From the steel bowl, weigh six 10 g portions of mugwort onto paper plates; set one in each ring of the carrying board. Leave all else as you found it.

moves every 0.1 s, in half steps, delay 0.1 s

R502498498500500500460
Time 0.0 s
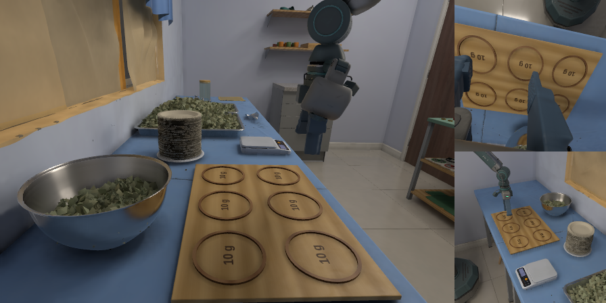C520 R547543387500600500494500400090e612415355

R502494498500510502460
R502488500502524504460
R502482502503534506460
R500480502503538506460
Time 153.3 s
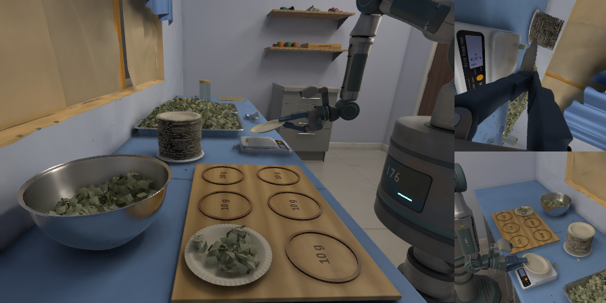C520 R552551503403524508476403502001e619442484

hold
hold
R500496500
hold
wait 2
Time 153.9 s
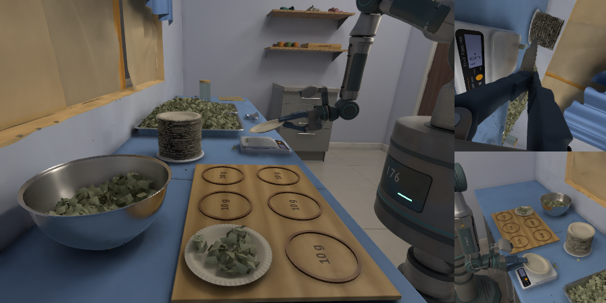C520 R552551504403524508476403502001e619442484

R484518499500500502500
R468536501
R470544499
R488534499500500500510
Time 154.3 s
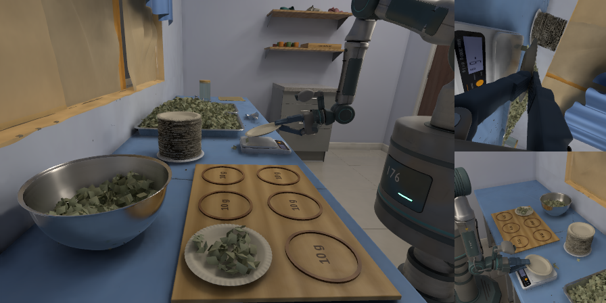C520 R548555504403523508477403502001e616446485

R504526498499502490500
R510524497498502476520
R508524497497500468500
R506528497497500468500
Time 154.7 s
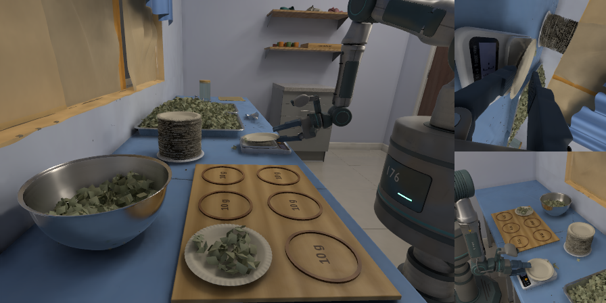C520 R548562504406532508468405503026e614448485

R504520500498500480500
R506506499
R518498496500500498500
R532496495
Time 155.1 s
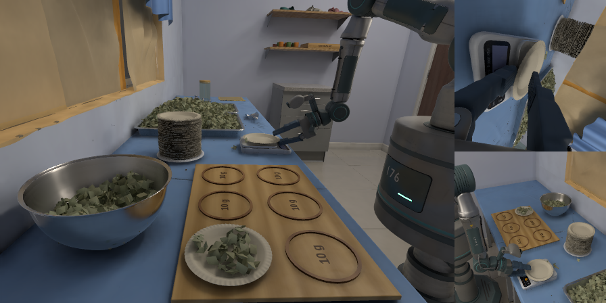C520 R548565504410543507457410504026e612444483

R540496494
R540498494
R526498496
hold
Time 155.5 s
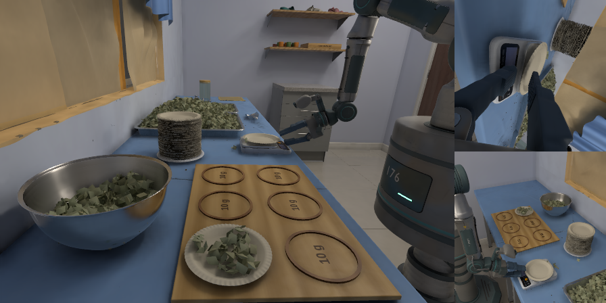C520 R556565503410544508457410504026e617444484

hold
hold
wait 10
R502496500500502498496
R503494508503512492500
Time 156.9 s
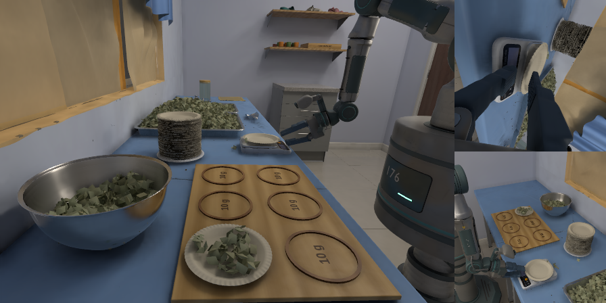C520 R556565503410544508457410504026e618444484

R504492518504524483494
R505490522505530479500
R506492523503532479496
R507494523501532479500
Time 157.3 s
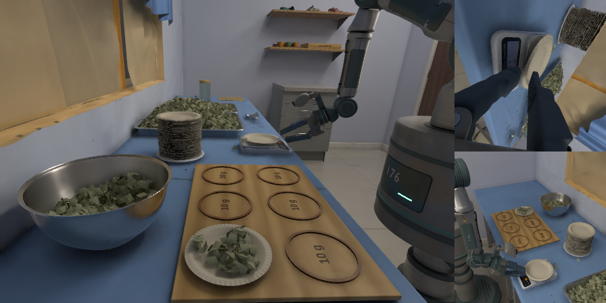C520 R556565506416551520449414508019e615438480

R507496523500532477496
R508496523499532477500
R508498520497532477500
R508500523496532478500
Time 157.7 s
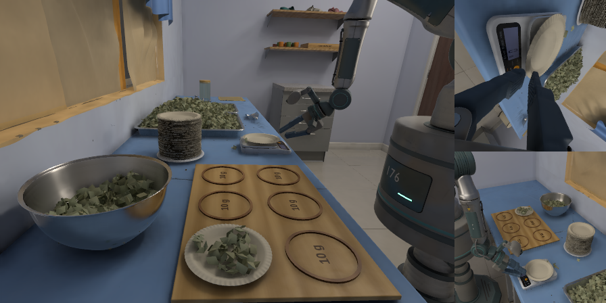C520 R557564511431563536440422520011e608430474

R508502520492532477496
R508504521491532477500
R509506521491532479495
R510508520490532480500
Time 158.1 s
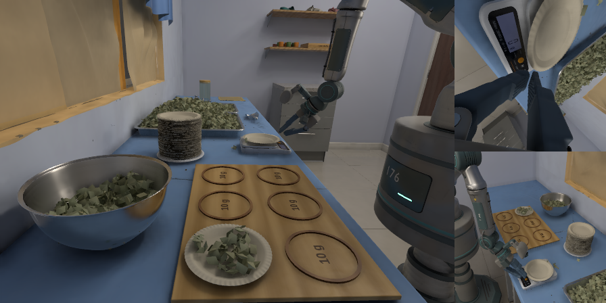C520 R559565516451574546435433537004e601425467

R508508519489530483500
R502514514492518488500
R496520513
R495526511
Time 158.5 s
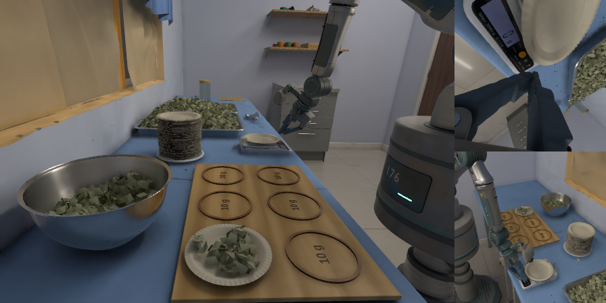C520 R560568520468582548437444554000e596425464

R495524511500500500500
R497524506
R499522501
R501514499
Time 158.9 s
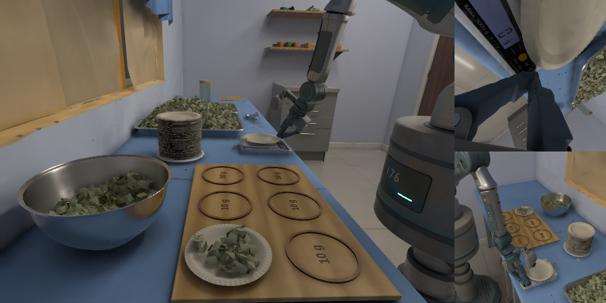C520 R558573522469582548437445554000e594430467

R501504499
hold
hold
hold
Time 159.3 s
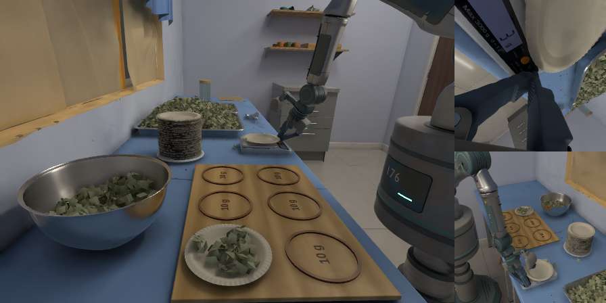C520 R558575522469582548437444554000e594432467

R500478489499500499510
R492454473496500499520
R474444447490498499500
R459456421484496499537
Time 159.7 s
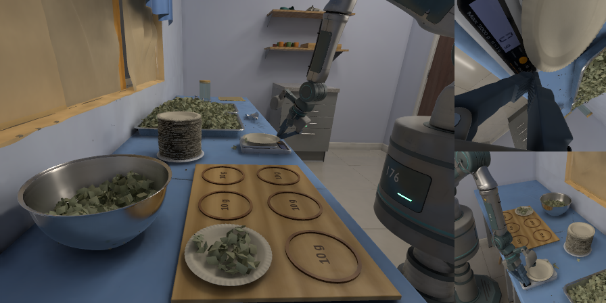C520 R557571520469583547437445554000e594428465

R448466407482494496500
R449468404482494496517
R453468403480494494500
R458466401480494494521
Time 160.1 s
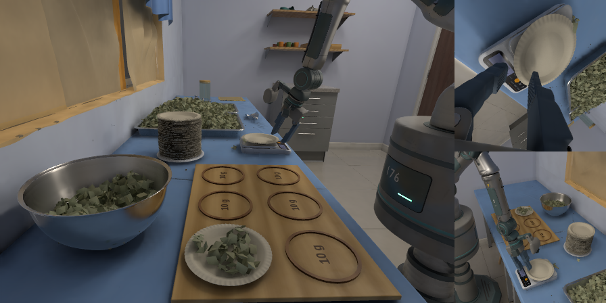C520 R548564503470588537434453558051e590419453

R461466400482496492500
R468468402483496494500
R479478432489498494500
R492488470495498497500
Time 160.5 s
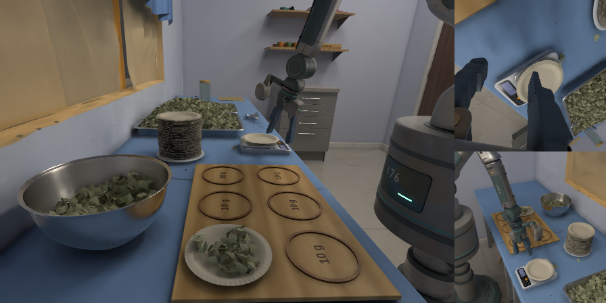C520 R541558484473593525430463561072e588412442

R498496494
hold
hold
hold
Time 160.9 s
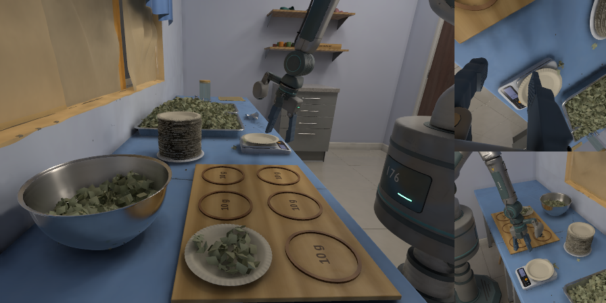C520 R539557481474594522429466562072e587410440

hold
R500498497
hold
hold
hold
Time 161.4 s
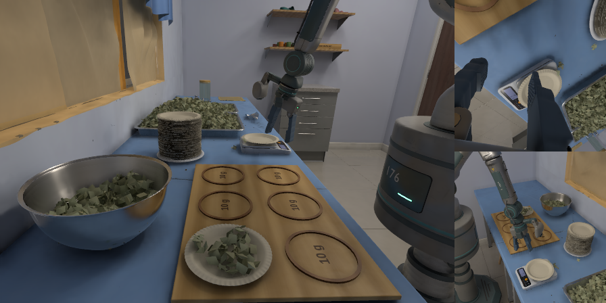C520 R539557481474594522429466562072e587411439

R503496497
hold
hold
R502498499
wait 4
R459490480500492500500
R415482463500482500500
R388478449500478500500
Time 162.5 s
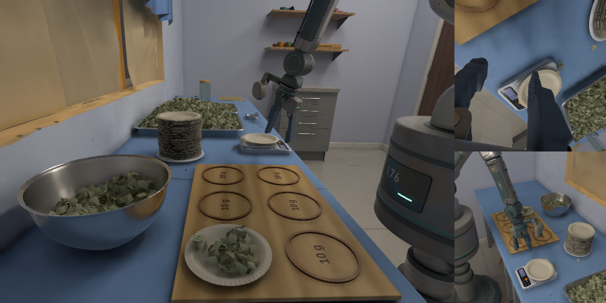C520 R537557480474594522428466561072e586411439

R392478443500478500500
R395478438501478502500
R398478434499478503500
R402480429499478503500
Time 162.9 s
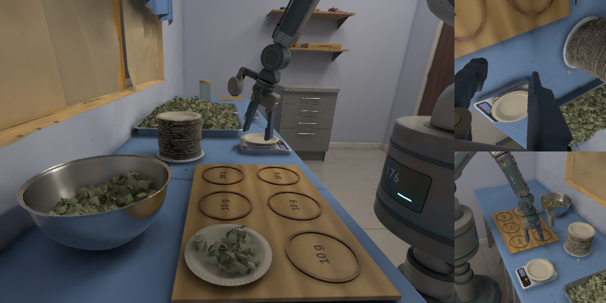C520 R515553469472594518419466549072e578412431

R404480423498480501500
R407480420500480500500
R409480417501480502500
R414480413499480503500
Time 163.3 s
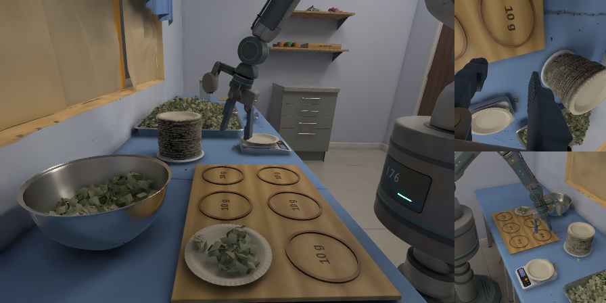C520 R496549454470594514413467537072e571415423

R418480412499480503500
R423480409499480503500
R425482404499480503503
R429480402499480502503
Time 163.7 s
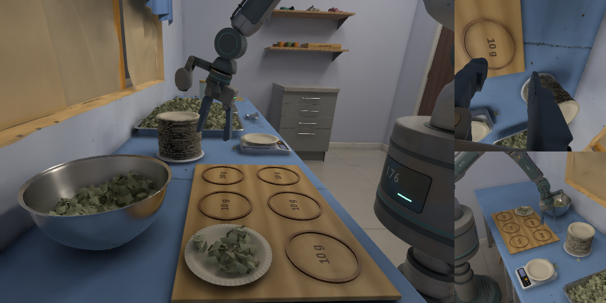C520 R479546437468594509409466525072e565418414

R432482399500482500503
R438482397500482500500
R440482393498482502500
R446482393498482502500
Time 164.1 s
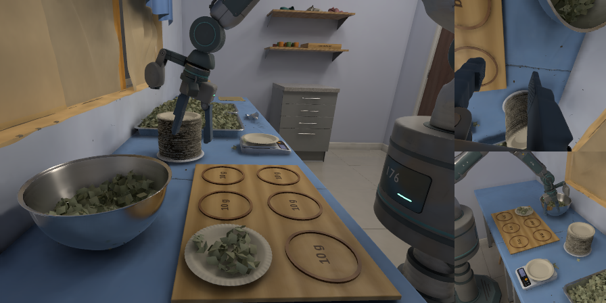C520 R465543417467594505407467513075e560422405

R447480391498482502500
R451482390500482500500
R456484388500482500500
R459486385500482502500
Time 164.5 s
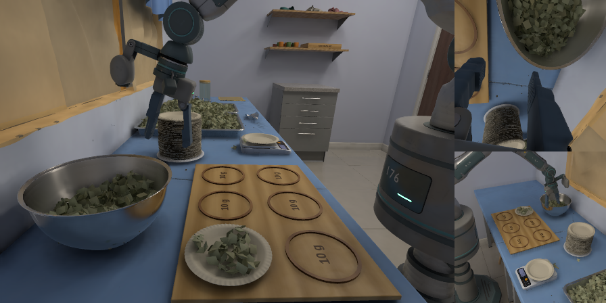C520 R454540395466594501406466501075e556427395

R463488384498482502500
R469500385498482502500
R473512394498484502500
R485512432
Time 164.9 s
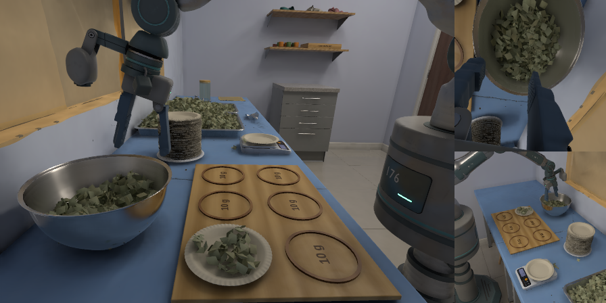C520 R446538372466594497406466490075e552433384

R495504473
hold
hold
hold
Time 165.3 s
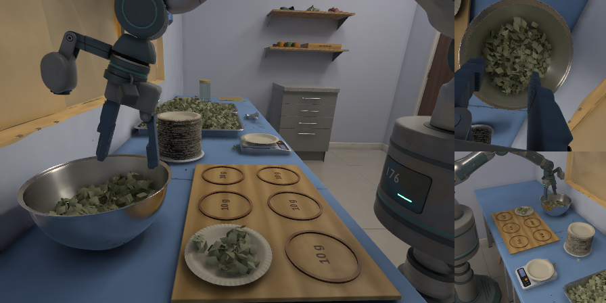C520 R444540363466594495407466486075e550437380

hold
hold
R503498505
hold
hold
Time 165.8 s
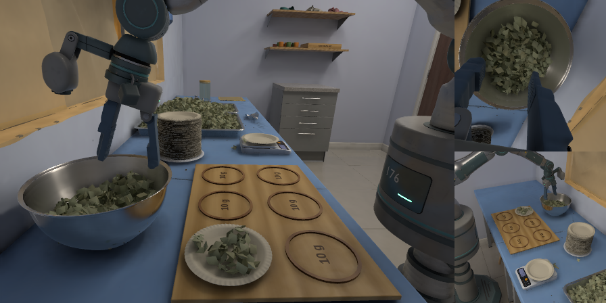C520 R444540364466594495407466486075e550437380

hold
R490516484491488505500
R478534469480478509500
R472546461472474510500
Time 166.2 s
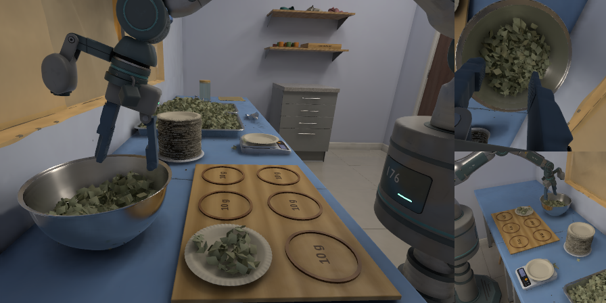C520 R443542362465593490408463483075e550437381

R472542459470476508500
R477540461468476504500
R480544462468474501500
R482556466472476496500
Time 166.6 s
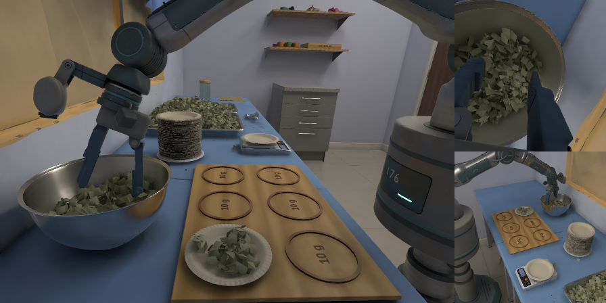C520 R437551354466588466413457476075e544448384

R485570472476480495500
R493576481484488497500
R502570492491494500478
R511550501
